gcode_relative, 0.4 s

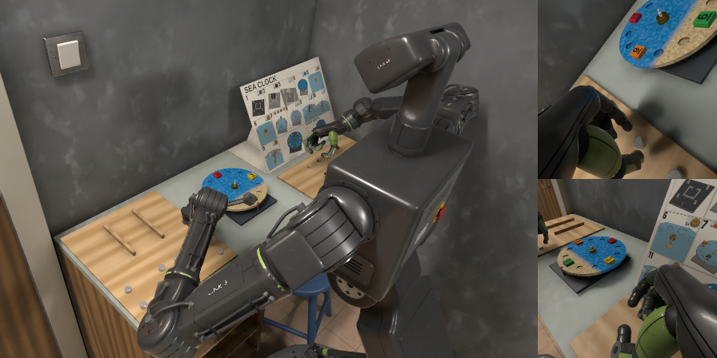R 375 -345 96, -20 61 -76, 91 40 9, 13, tips 17 27 107, 17 67 108, 6 43 74, -10 40 66, -21 39 60. L 423 104 39, -1 -1 -100, -88 47 0, 15, tips 15 -25 124, 15 -68 126, 6 -43 74, -10 -40 66, -21 -39 59. Base. Camera -164 679 864, 45 -65 -61, -77 -63 9

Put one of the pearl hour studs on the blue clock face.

T1 G91 G1 X0.0 Y0.0 Z0.0 A0.0 B0.0 C0.0 S13.6
T2 G91 G1 X-0.2 Y-0.5 Z-12.0 A0.0 B0.0 C0.0 S15.2
